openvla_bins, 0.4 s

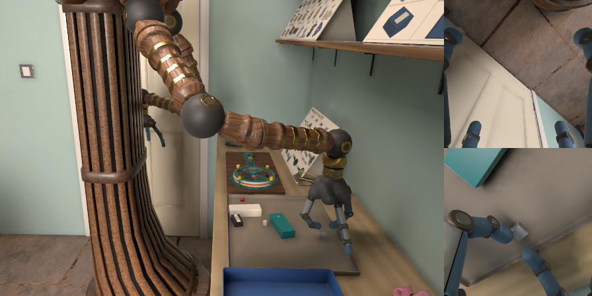R 325 253 1074, -3 95 32, 99 -2 16, 26, tips 0 -23 163, 146 0 158, 0 23 163, -146 0 158. L -454 -23 1989, -2 95 31, -1 31 -95, 195, tips 0 110 179, 110 0 179, 0 -110 179, -110 0 179. Base. Camera 611, 2 -95 -31

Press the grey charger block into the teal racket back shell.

128 130 129 128 127 127 34 128 128 128 128 128 128 128 128 128 128 128 128 128 128 128 128 128 128 255 128 128 128 128 128 128 128 128 128 128 128 128 128 128 128
